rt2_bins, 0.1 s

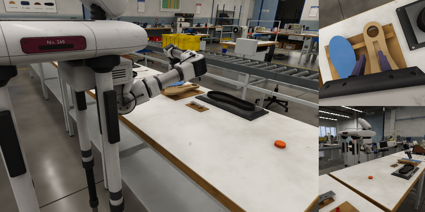R 813 247 931, 49 -6 -87, -10 -99 1, 35. Base. Camera -129 -740 1320, 56 73 -39, 80 -60 2

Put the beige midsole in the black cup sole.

0 127 128 126 129 128 129 173 128 128 128
